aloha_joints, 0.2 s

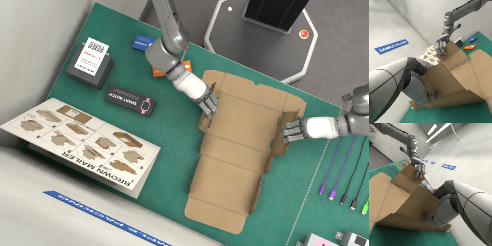R joints 8 37 -23 116 75 -42 -46, 545 -126 111, 32 45 -83, 29 79 54, 25, tips 15 31 133, 25 71 135, 6 73 135, -11 77 132. L joints 4 36 -20 118 74 -43 -45, 537 151 110, 34 -43 -83, -34 77 -54, 24, tips 16 -31 133, 25 -70 134, 6 -73 135, -11 -76 132. Torso joints 825. Base. Camera 788 -110 1414, -13 -5 -99, -34 94 0
[0.063, 0.633, -0.341, 2.066, 1.284, -0.755, -0.793, 0.23, 0.016, -0.031, 0.133, 0.025, -0.070, 0.134, 0.006, -0.073, 0.135, -0.011, -0.076, 0.132, 0.134, 0.638, -0.409, 2.033, 1.309, -0.742, -0.803, 0.24, 0.015, 0.031, 0.133, 0.025, 0.071, 0.135, 0.006, 0.073, 0.135, -0.011, 0.077, 0.132, 0.825, 0.000, 0.000, 0.000]

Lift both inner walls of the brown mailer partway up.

[0.062, 0.629, -0.342, 2.057, 1.293, -0.751, -0.801, 0.20, 0.016, -0.034, 0.133, 0.025, -0.070, 0.134, 0.006, -0.072, 0.135, -0.011, -0.074, 0.131, 0.133, 0.635, -0.410, 2.023, 1.319, -0.738, -0.813, 0.21, 0.015, 0.034, 0.133, 0.025, 0.070, 0.135, 0.006, 0.074, 0.135, -0.011, 0.074, 0.131, 0.825, 0.000, 0.000, 0.000]
